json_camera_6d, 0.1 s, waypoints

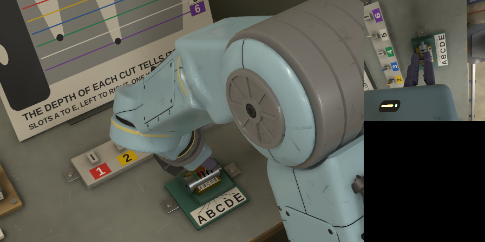R 37 60 849, 41 33 85, 55 65 -52, 11. Camera 770, 3 -64 -77
{"arm": {"position": [0.037, 0.060, 0.849], "rotation": [0.727, -0.681, -0.087, 0.549, 0.653, -0.522], "gripper": 0.011}}

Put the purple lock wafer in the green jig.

{"arm": {"position": [0.037, 0.062, 0.852], "rotation": [0.731, -0.678, -0.080, 0.550, 0.654, -0.520], "gripper": 0.000}}
